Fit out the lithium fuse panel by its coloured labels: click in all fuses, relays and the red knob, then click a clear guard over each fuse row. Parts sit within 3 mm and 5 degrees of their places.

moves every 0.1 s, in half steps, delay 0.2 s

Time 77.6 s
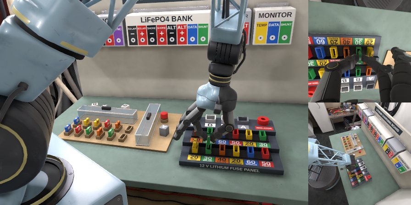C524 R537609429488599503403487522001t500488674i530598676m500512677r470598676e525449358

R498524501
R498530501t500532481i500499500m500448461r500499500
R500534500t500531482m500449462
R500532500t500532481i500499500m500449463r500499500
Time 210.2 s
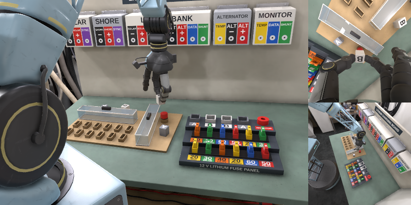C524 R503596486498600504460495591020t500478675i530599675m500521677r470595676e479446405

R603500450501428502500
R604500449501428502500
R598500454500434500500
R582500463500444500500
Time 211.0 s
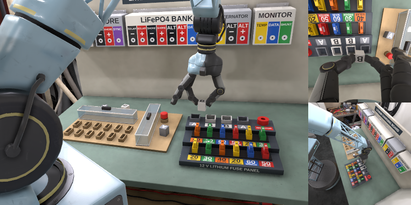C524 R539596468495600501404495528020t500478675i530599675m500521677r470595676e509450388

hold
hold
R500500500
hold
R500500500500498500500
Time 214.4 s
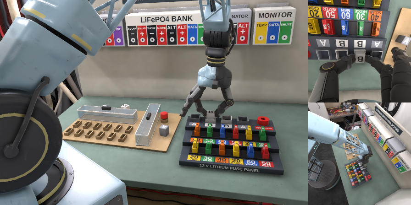C524 R545606467495600501403495523021t500478674i530599675m500522677r470595676e516457390

Rt500500499
Rt500500499m500500499
Rt500499499m500500499
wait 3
R500492500
R500480500
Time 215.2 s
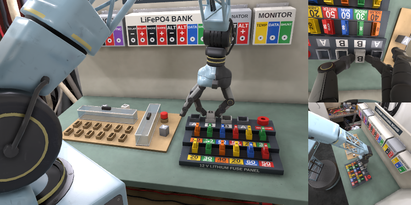C524 R545606467495600501403495523027t500474674i530599675m500525677r470595676e516457390

R492468499500496500500t500501500
R476462498500488500500
R450466497500472500500t500498501i500511494m500503501r500512493
R426476495500450503500t500496502i500518488r500517491
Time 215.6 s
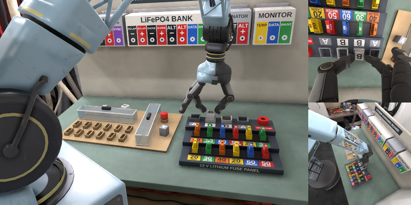C524 R544601467495600501402495521027t500475674i530599675m500525677r470595676e515455389

R412490494500436503500t500495502i500518488m500503501r500521487
R407496493500430503500i500509493m500502500r500516489
R405500494500428503500i500508494r500511492
R405504494500428503500i500506495m500501500r500509493
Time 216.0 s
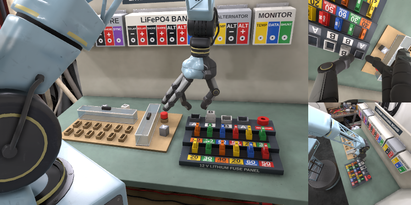C524 R530597466494600499401494486032t500471675i530614666m500527678r470613666e512450386

R410516493500430503500t500499500i500507494r500506495
R412530494500430503500
R428544494497434502500i500504496
R452552499497444502500i500502498
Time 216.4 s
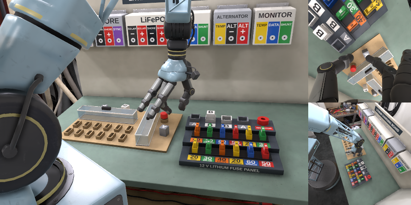C524 R511599464494600496421493440035t500470676i530622660m500528678r470624658e510449386

R474546499498460501500r500502498e510528530
R489534498501472502500e507520520
R497520500501484502500
hold
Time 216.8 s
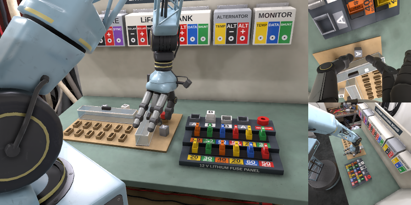C524 R502609464496600492447491415035t500470676i530624657m500528678r470623659e512454392

R502502499
hold
hold
R501510502500502500500
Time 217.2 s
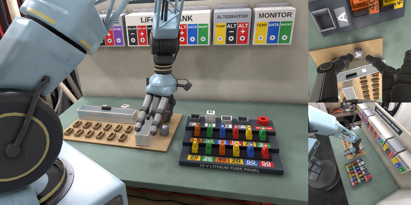C524 R502611464495600492452491413035t500470676i530625657m500528678r470623659e513456393

R501522504500504500500
R501526504
R501524502
R502518499
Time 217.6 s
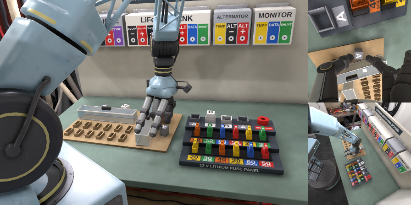C524 R502614465495600492450491414035t500470676i530625657m500528678r470623659e513458395

R500512500t500502500m500499500r500502498
R500506500t500505500m500495500
Rm500492500
Rt500505500m500496500
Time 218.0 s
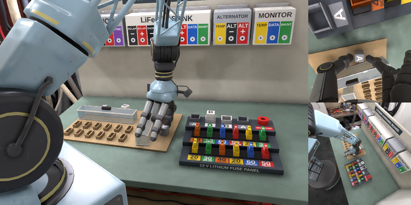C524 R502617465495600492450491414034t500470676i530625657m500528678r470622659e514459396

Rt500505500m500495500
Rt500506498i500499501m500491497r500502498
Rt500520492i500494505m500469486r500499500
Rt500532484i500493506m500452471r500496503
Rt500536481i500493506m500448466r500493505
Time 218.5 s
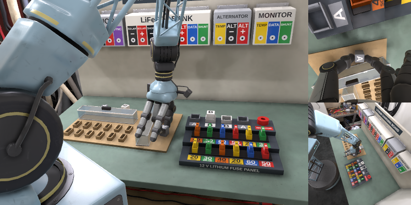C524 R502617465495600493450491414024t500475676i530624657m500522678r470621660e514459397

Rt500536481i500492506m500448466r500494504
Ri500492506r500496503
Ri500492506r500499501
R501498502i500492505
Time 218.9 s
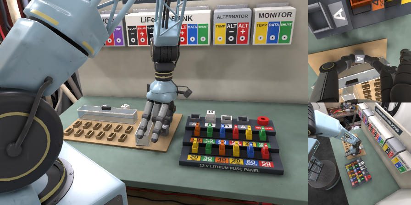C524 R502617464495600492450491414021t500477675i530615665m500521677r470609669e514459397

R500488500i500492505r500499500
R500476500500502500500
R502460499500504500500i500493504
R504450502500512500500i500494503r500496502
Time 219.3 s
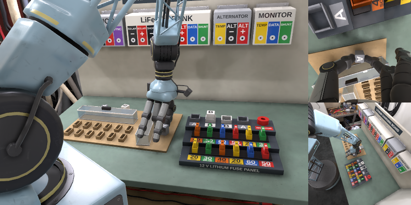C524 R502615465495600492450491414021t500477675i530606671m500521677r470608670e514459396

R504454502500532500500r500493504
R506464501499554498500i500496502r500493504
R508472501499568498500i500496502r500494503
R510472503502572499500
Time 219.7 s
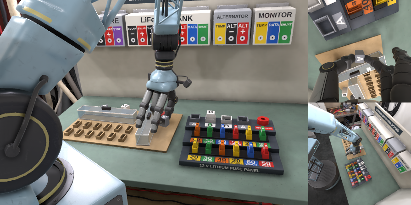C524 R503606465494600494433491427021t500477675i530599675m500521677r470602673e510452391

R511472502502574499500
R511472502500574500500r500497501
R515474504499572498500
R520478503499572498500i500499500r500497501
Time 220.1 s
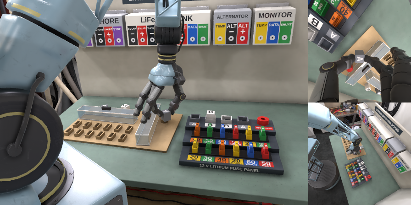C524 R505600465492600498405492470021t500477675i530596676m500521677r470598675e504447389

R524482505499572498500
R525484506500572500500
R528488507500572500500
R528492507500572497500
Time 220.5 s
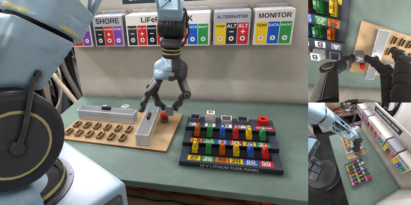C524 R509596466493600501402493521021t500477675i530595676m500521677r470595676e498443388

R528496507499572498500
R528500507499572498500
R529500505499574498500
R528500507499574498500
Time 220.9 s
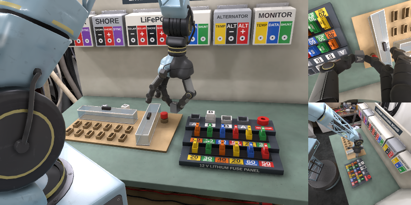C524 R515595468495600504425493566021t500477675i530595676m500521677r470595676e494442390

R526498508499572498500
R529500508499572498500
R529500505499572498500
R528500507499572498500
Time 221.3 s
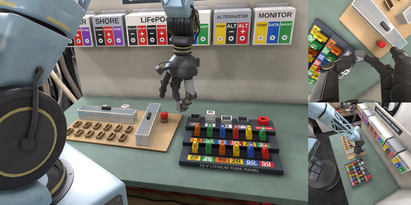C524 R521595469498600505468494595021t500477675i530595676m500521677r470595676e489442394

R525500506499562498500
R519502506500550500500e477506522
R511504502500534500500e482504516
R506504501502522499500
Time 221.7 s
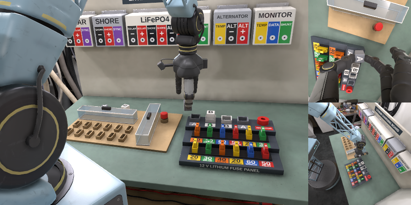C524 R525596471500600505508495600021t500477675i530595676m500521677r470595676e486443398

R503502500500512497500
hold
hold
hold
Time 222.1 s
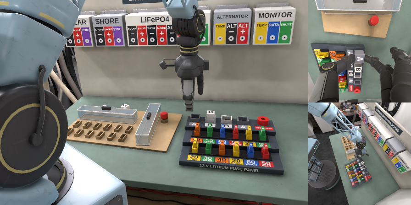C524 R527596471501600505523495597021t500477675i530595676m500521677r470595676e483444400

hold
hold
R498500501
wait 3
R514508495501500502500
R528516491
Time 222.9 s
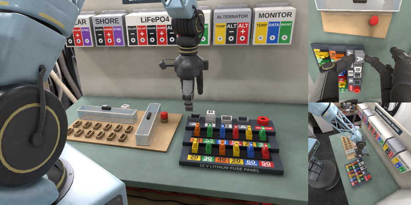C524 R526596471502600505523495597021t500477675i530595676m500521677r470595676e482444401

R530522490503500500500
R518520494
R505518496
R503516500
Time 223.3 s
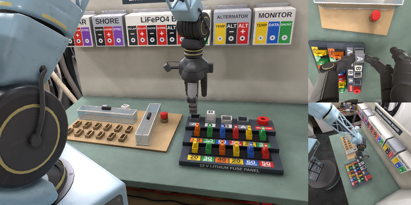C524 R531599470501600506523494597021t500477675i530595676m500521677r470595676e486445401

R502514499
R500512500
R499508498
R500504500
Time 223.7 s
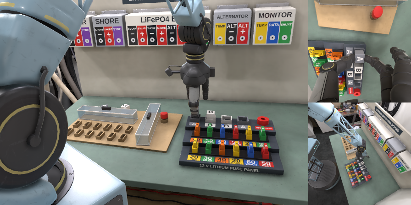C524 R531603470501600507523493597021t500477675i530595676m500521677r470595676e488447402

hold
hold
R499514498
R499526498
R499534498
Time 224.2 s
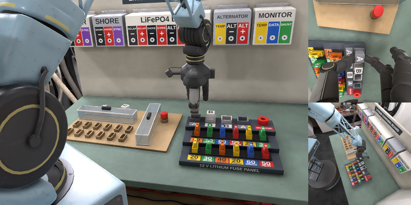C524 R531603470501600507523493597021t500477675i530595676m500521677r470595676e488448403

R499538498
R499536498
hold
R498514501
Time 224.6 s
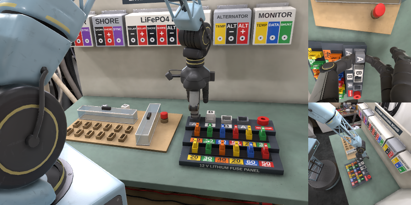C524 R531607469502600507523493597020t500478674i530595676m500521676r470595676e489449404

R498502501
R498498501
R499496498
R499496498
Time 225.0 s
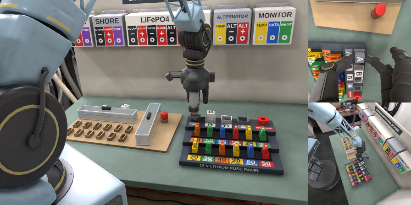C524 R531606470501600507523493597020t500477674i530595676m500521676r470595676e489449404

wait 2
Rt500519493m500471488
Rt500501500m500499500
Rt500499500m500500501
Rm500500499
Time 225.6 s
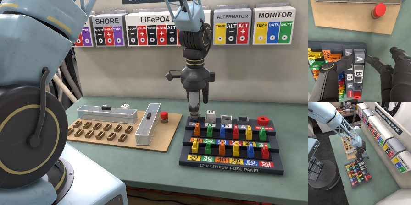C524 R531606470501600507523493597021t500477675i530595676m500521677r470595676e489449403

Rt500500499m500499499
Rt500499499m500499499
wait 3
Rm500498499
R500492500
R500480500
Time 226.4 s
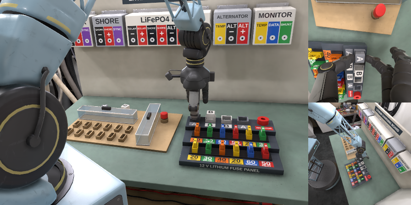C524 R531606469501600507523493597027t500474674i530595676m500524677r470595676e489449403

R488470507500504500500
R468470517500510500500t500501500m500498499
R439480531500520500500t500498501i500511494m500503501r500511494
R415490544500530500500t500497501i500517491m500505501r500519489
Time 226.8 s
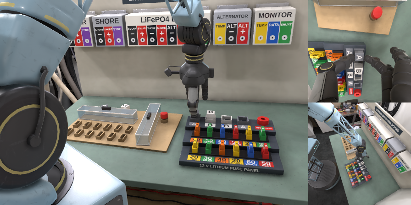C524 R530602470501600507524493597025t500474674i530595676m500523676r470595676e487447402

R402496549500536500500t500496502i500517490m500505502r500520488
R399500552500538500500i500516489r500518488
R397500553502538499500t500497501i500514489m500502501r500513491
R395500554502538499500i500511491r500509493
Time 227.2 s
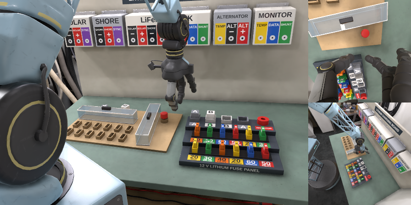C524 R513600479503600506544493589032t500472675i530611668m500527677r470613666e475445406

R395500554502538499500
R397500553500538500500i500503497r500502498
R398500554500536500500i500502499
R397500553500536500500
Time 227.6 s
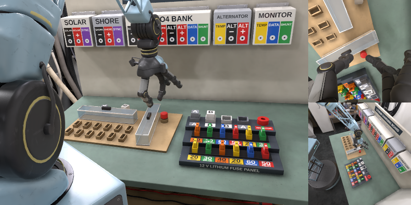C524 R489600491505600506570492571035t500470676i530623657m500528678r470624658e454447414

R395500554502538499500
R397500553502538499500
R397500553502538499500
R398500554500538500500
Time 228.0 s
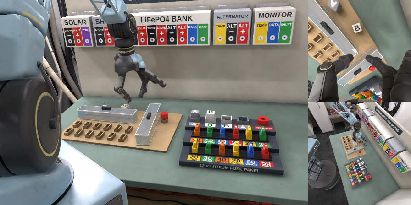C524 R471600501506600504584492553035t500469676i530625657m500528678r470624657e442451418

R397508553500538500500e414542525
R398516554500538500500e415550527
R409528546502534499500e429552526
R434540535502528499500
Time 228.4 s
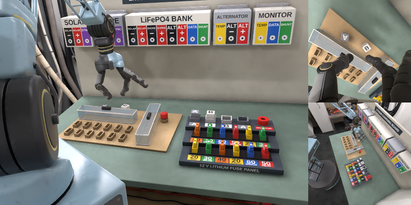C524 R450601512508600502596492529035t500469676i530625657m500528678r470624657e425458423

R460542520502522499500
R480536510500514500500
R492522503500508500500
R500510500
